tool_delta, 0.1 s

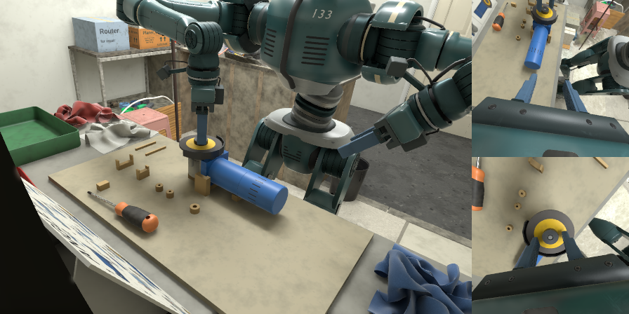R -57 306 672, 0 100 0, -10 0 100, 45. L 230 240 522, -55 71 44, 62 0 78, 52. Base. Camera 438, 3 47 88, 100 -7 0

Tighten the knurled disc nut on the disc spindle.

R502506479500500489523 L500500500 B500500500
